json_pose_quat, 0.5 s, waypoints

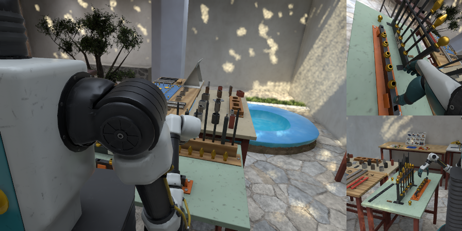R 434 -189 101, 1 0 -100, 74 67 0, 80, tips 15 -1 124, 21 94 126, 4 94 125, -12 95 122, -27 94 108. Base. Camera -254 -275 585, 92 9 -38, 11 -99 4
{"arm": {"position": [0.434, -0.189, 0.101], "rotation": [0.003, 0.405, 0.914, 0.001], "gripper": 0.080, "thumb": [0.015, -0.001, 0.124], "index": [0.021, 0.094, 0.126], "middle": [0.004, 0.094, 0.125], "ring": [-0.012, 0.095, 0.122], "little": [-0.027, 0.094, 0.108]}, "base": [0.000, 0.000, 0.000]}

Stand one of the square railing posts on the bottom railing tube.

{"arm": {"position": [0.506, -0.248, 0.169], "rotation": [0.015, 0.528, 0.849, -0.011], "gripper": 0.042, "thumb": [0.015, 0.017, 0.124], "index": [0.021, 0.078, 0.125], "middle": [0.004, 0.078, 0.125], "ring": [-0.012, 0.076, 0.122], "little": [-0.027, 0.080, 0.109]}}
